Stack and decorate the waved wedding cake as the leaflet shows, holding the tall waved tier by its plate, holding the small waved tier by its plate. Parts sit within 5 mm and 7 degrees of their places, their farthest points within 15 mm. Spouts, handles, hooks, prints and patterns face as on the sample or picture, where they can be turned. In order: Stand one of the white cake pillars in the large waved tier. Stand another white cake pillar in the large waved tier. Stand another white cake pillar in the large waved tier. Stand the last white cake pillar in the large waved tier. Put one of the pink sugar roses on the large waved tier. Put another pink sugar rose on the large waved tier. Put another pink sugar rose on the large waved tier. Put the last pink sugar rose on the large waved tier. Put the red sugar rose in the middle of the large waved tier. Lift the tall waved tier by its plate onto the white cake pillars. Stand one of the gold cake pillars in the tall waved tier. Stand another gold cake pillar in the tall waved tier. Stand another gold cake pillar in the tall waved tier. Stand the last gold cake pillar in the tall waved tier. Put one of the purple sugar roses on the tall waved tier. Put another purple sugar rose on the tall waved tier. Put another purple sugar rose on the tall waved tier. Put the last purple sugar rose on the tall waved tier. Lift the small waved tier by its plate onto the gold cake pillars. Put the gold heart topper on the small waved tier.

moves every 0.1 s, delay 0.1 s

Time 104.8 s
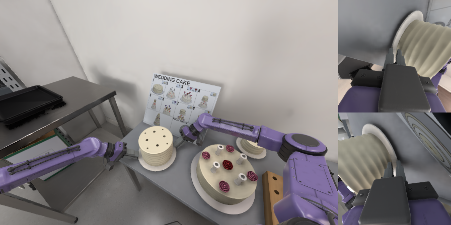C539 R506641345432571481568571519012e603581301 L454641331574564521562424517010e372574254

hold
R500502500500499500500
hold
hold
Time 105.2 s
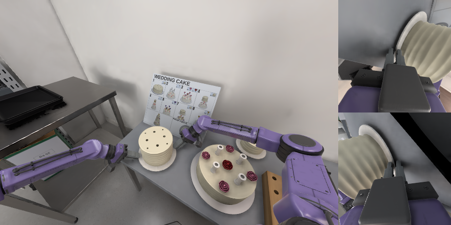C539 R505644346432570481568571519011e602582302 L454644331574564521562424517010e372575255

R497501499 L503501501
R495501498 L506501501
R492501498 L508501502
R491501497 L508501503
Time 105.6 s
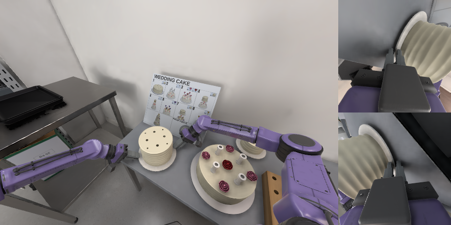C539 R505644346432571480568571520012e602582302 L455644331573565521562424517010e372575255

R493500498 L506500502
R496499499 L503499501
R497497499 L503497501500500499500
R497494499 L503494501
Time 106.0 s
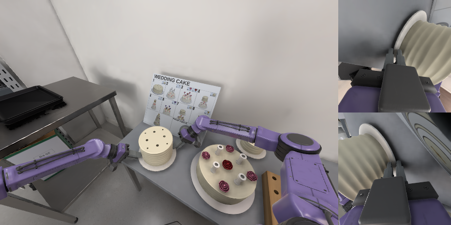C539 R504644345432571481568570520013e601582302 L456644331573565521563424517011e373574257

R497490499 L503489501
R497485499 L503485501
R497482499 L503482501
R497483498 L502484500
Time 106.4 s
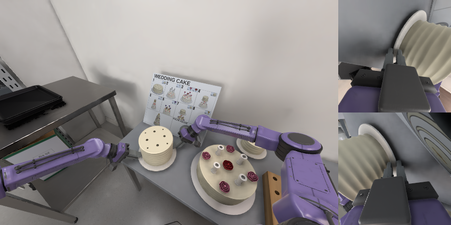C539 R504643344433571480569570519014e602581301 L456642330573565520563424518012e373573255

hold
hold
hold
hold
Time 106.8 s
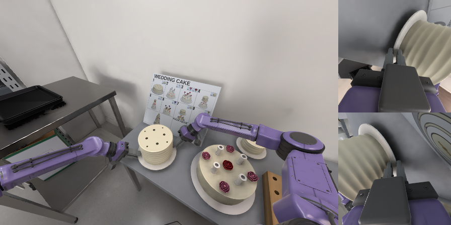C539 R504640344433572480569570519014e602580301 L456640331573565520563424518012e373572255

R498493498 L503493500
R498491498 L503492500
R498487498e501495499 L503488500e500495500
R497482499e501489499 L503482500e500490500
R497476499e500483500 L502475500e500482500
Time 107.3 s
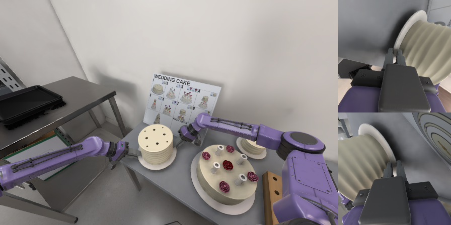C539 R504640344433572480569570519014e602579301 L456640331573565520563424518012e373571255

R497470498e500477500 L502470500e500478500
R497465498e501472499 L502466500e499472499
R497460498e501469499 L503461500e499470499
R497459498e501468499 L503460500e499468499
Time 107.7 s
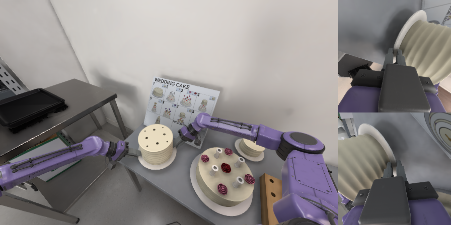C539 R504640344433572480569570519014e602580301 L456640331573565520563424518012e373572255

R497459498e501469499 L503460500e499469499
R497463498e501470500 L502463500e500470500
R497467498e500472500 L502467500e500474500
R497468498e500473500 L503468500e500474500
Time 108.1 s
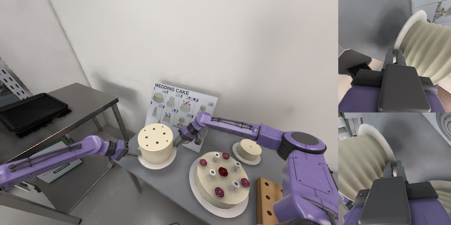C539 R504638344433572480569570519014e602579301 L456638331573565520563424518012e372571255

R497466498e501473500 L503468500e499474499
R497467498e501474500 L503467500e499474499
R497468498e500474500 L503468500e500474500
R497468498e500474500 L503468500e500474500
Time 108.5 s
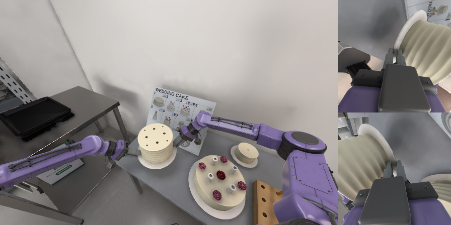C539 R504638344433572480569570519014e602578301 L456638331573565520563424518012e373570255

R497468498e500474500 L502469500e500475500
R497469498e501475499 L502470500e499476499
R497467497e501473499 L502468499e499474499
R497465497e501472499 L503465499e499472499
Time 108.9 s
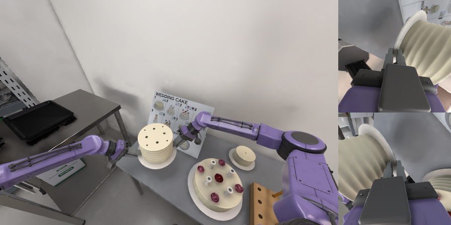C539 R504638344433572480569570519014e602579301 L456638331573565520563424518012e372571255

R498463498e501470499 L503464500e499470499
R498464498e500471500 L503465500e500472500
R497465498e500471500 L503466500e500473500
R497467498e500472500 L502467500e500474500
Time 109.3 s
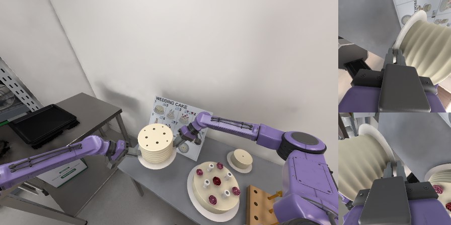C539 R504638344433572480569570519014e602579301 L456638331573565520563424518012e373571255

R497467498e500473500 L502467500e499473499
R497469497e500473500 L502468499e500474500
R497472497e500475500 L503472499e500476500
R498478497e500481500 L503478499e500482500
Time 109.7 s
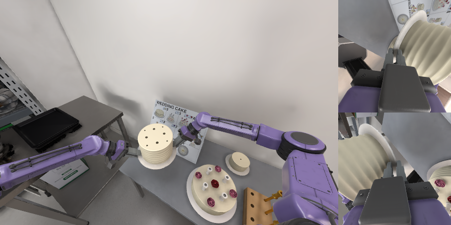C539 R504638344433572480569570519014e602578301 L456639331573565520563424518012e373570255

R498484498e500489500 L503485500e500489500
hold
hold
R497493498
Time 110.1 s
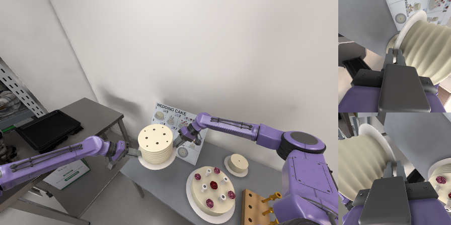C539 R504639344433572480569570519014e602579301 L456639331573565520563424518012e373571255

hold
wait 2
B500500499
B500500496
B499500493
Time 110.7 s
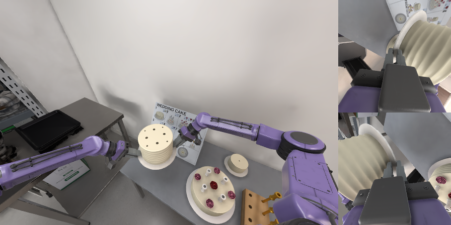C539 R504639344433572480569570519014e602579301 L456639331573565520563424518012e373571255

B499500490
L503493499 B499500488
B499500486
B499500484
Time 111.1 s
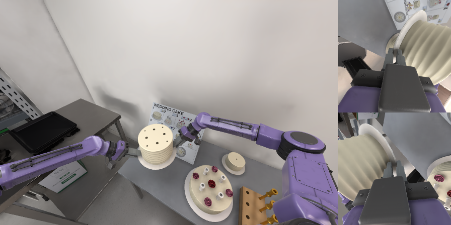C539 R504639344433572480569570519014e601579302 L456639331573565520563424518012e372571254

B499500483
B499500483
B499500483
B499500483
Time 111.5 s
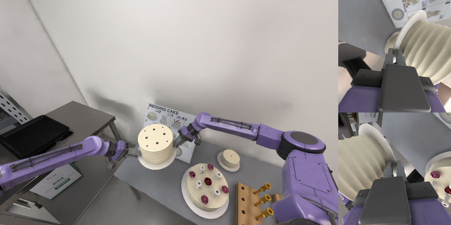C539 R504639344433572480569570519014e602579301 L456639331573565520563424518012e373571255

B499500483
B499500484
B499500485
B499500487
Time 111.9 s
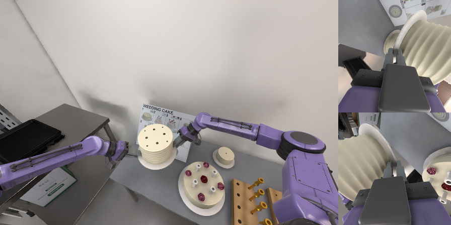C539 R504639344433572480569570519014e601579302 L456639331573565520563424518012e372571254

B499500490
B499500493
B500500495
hold
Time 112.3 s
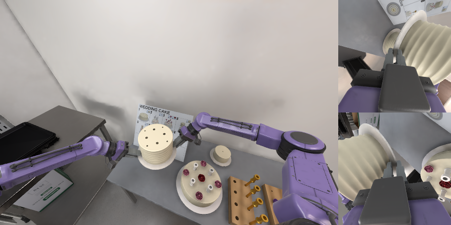C539 R504639344433572480569570519014e602579301 L456639331573565520563424518012e372571255

B500500498
B499500495
B499500491
B499500488
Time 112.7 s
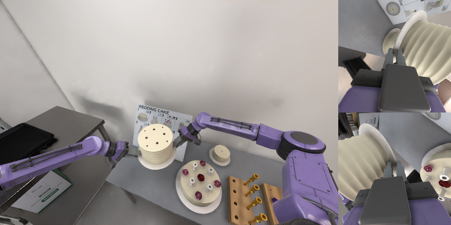C539 R504639344433572480569570519014e602579301 L456639331573565520563424518012e373571254

B499500486
B499500484
B499500483
B499500484
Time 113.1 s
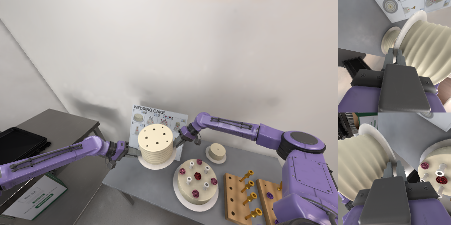C539 R504639344433572480569570519014e601579302 L456639331573565520563424518012e372571254

B499500487
B499500490
B500500494
hold
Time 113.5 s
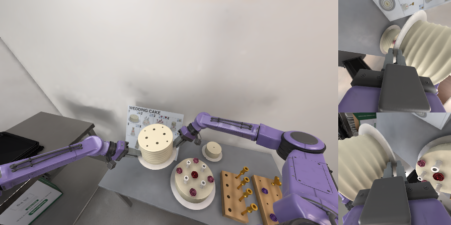C539 R504639344433572480569570519014e602579301 L456639331573565520563424518012e372571255

hold
hold
hold
hold
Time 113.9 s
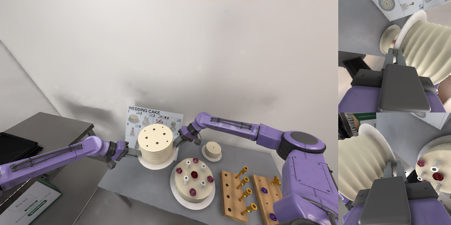C539 R504639344433572480569570519014e602579301 L456639331573565520563424518012e373571255

R501495497501500502495 L506495498501499499496
R505497496501499502500 L510497496
R513500494500498502500 L519500493501498498500
R520504492500496502500 L529504489501496498500
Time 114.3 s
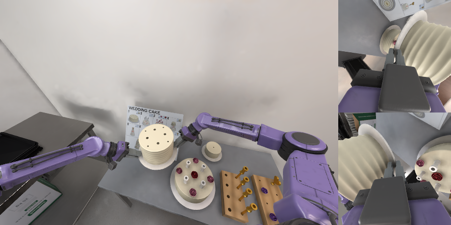C539 R505639344433572480569570519011e603579301 L457640330573566521563424518009e373571255

R530508490500495502500 L539508485501495498500
R536511488501494502500 L547511481501494499500
R541513487500494502500 L552512480501494498500
R542514486500493502500 L554513478501494498500
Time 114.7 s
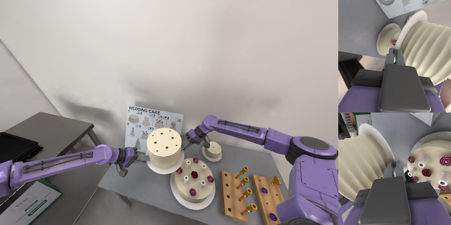C539 R516644342434571477568570523011e607580297 L469645325571566525562425522009e376568260

R543515486500493502500 L555513479501494498500
R542515486500493501500 L555514478501494498500
R542515486500493502500 L554514479501493498500
R542515486500493502500 L554515479501493498500
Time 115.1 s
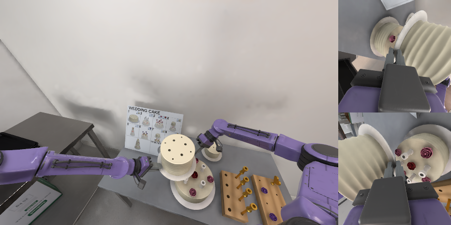C539 R532651338436572472566570528011e612581290 L486652318569565530560424526009e391558273

R542515486500493502500e511507483 L553515479501493499500
R540514486500493502500e509506486 L552514481501494499500
R535512487500494502500 L546512483501495498500
R529510489500495502500 L539510486501495498500
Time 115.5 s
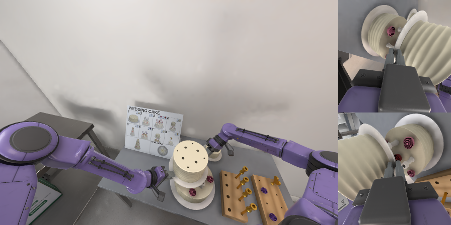C539 R547658335438571467563570533010e616583285 L503659311567566535558425531009e416553285

R519505492 L529505490
R511502493500497501500 L520502493501497498500
L512498497
hold
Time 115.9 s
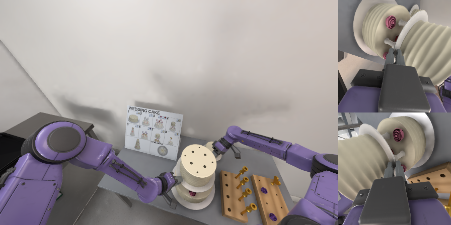C539 R555662333440571464562570536010e617584283 L512662307565566537557425533009e430555288

hold
R496495498
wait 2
R496497498 L503496502
R496499498 L502498503
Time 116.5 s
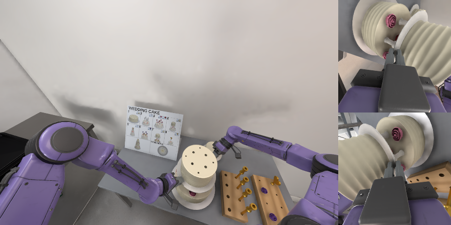C539 R555662333440572464562570536010e617584283 L512663307565566538557425533009e432555288

R496501498 L502501503
R496503498500500502500 L502503503502500498500
R496503498 L502503503
R496503498 L503502502
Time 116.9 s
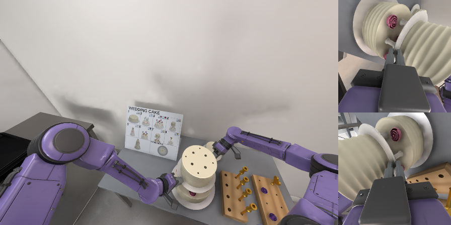C539 R556664333440572464562570536010e617584284 L512664307565566537557425533009e432557289

R496501498 L503501502e502505501
R496500498 L502500502e501504501
L502498502e501502500
hold
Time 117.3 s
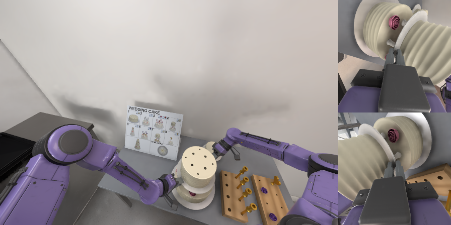C539 R556666333440572465562570536010e616585284 L512666307565566538557425533009e433559289

hold
hold
hold
R497499498500500501500 L501500500501500499500
R498503498500500500505 L500503499500500500505
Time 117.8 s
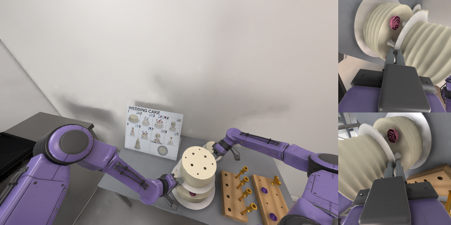C539 R556666333440572465562570536010e616585284 L512667307565566538557425533009e433558289

R499503499 L499504498
R502501500 L497503496
R505501503 L495501497
R508500505 L493500496
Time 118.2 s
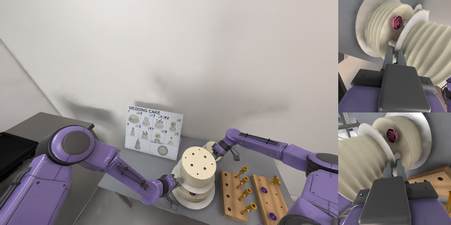C539 R556667333440572465562570536015e616585286 L512668308565566538557425533014e434560291

R509500506 L491500495
R509498505 L490499494
R506493504 L492493496
R503485502 L496484498
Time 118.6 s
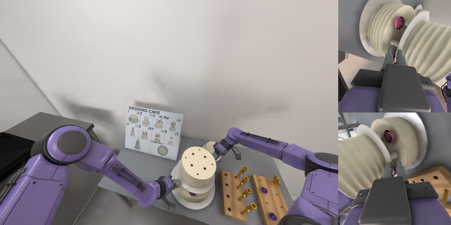C539 R559667335440571465562570536015e616586286 L509668306565566538557424533014e431560290

R502471500501501497500 L500467500
R501457499502502493500 L503452501
R501444497503503489500 L505438502
R500438496504504486500 L505432503
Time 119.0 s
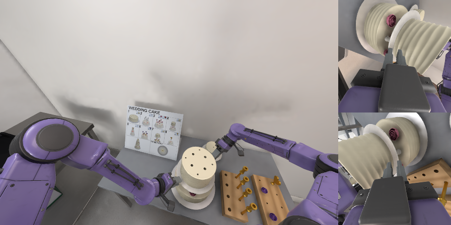C539 R559657335443575466566567536015e618582283 L509656306565566538557425533014e429551287

R500437496505505485500 L506429504501500499500
R500439496505505484500 L507430504
R501447497506506483500 L507432505
R501454497507507482500 L507437505500500499500
